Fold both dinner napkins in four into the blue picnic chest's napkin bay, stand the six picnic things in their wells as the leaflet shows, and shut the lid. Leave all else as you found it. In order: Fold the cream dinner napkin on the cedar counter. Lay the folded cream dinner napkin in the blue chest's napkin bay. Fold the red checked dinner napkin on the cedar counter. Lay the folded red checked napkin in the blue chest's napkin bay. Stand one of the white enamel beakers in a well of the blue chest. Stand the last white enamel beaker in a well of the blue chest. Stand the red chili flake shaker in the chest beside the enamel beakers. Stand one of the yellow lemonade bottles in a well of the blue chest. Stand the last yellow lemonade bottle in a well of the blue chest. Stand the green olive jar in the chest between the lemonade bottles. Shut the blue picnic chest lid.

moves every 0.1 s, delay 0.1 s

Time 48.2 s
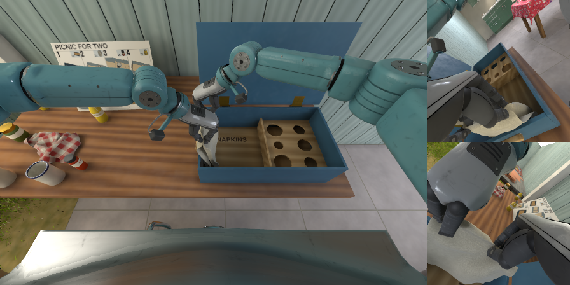C557 R490605345500600500402500517000t521537622i519551624m504542622e574548305 L491605319500600500402500482000t514467623i521454624m504452626e399542297 E500557

R527518501 L528518500
R535515500 L535515500
R538513500e527504490 L537513500e535509513
R537514500e525503490 L537513500
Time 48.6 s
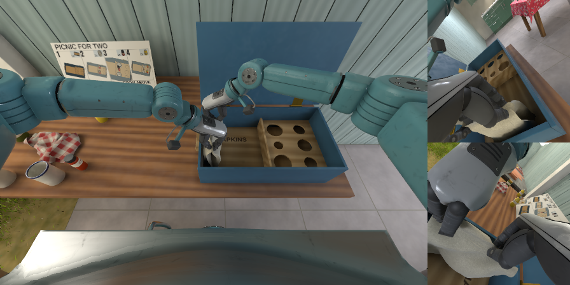C557 R499614346500600500402500518000t521537622i519551624m504542622e580553302 L499614319500600500402500482000t514467623i521454624m504452626e408548300 E500557

R535516500 L536516500
R534520500 L534521499
R532523500 L532523500
R531525501 L530524500
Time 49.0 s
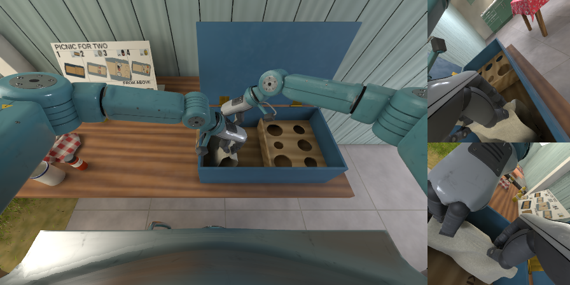C557 R515621345500600500402500517000t521537622i519551624m504542622e590556297 L515621319500600500402500482000t514467623i521454624m504452626e423553304 E500557

R528526501 L527526500
R524527500 L524527500
R519528500 L519528500
R515529500 L515529500
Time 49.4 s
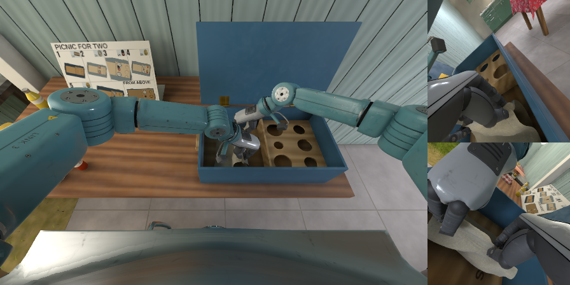C557 R527632346500600500402500517000t521537622i519551624m504542622e594562293 L526632319500600500402500482000t514467623i521454624m504452626e436561303 E500557

R511527500 L511527500e519513493
R508523500 L509524500
R506516500 L506517500
R504511500 L503512500
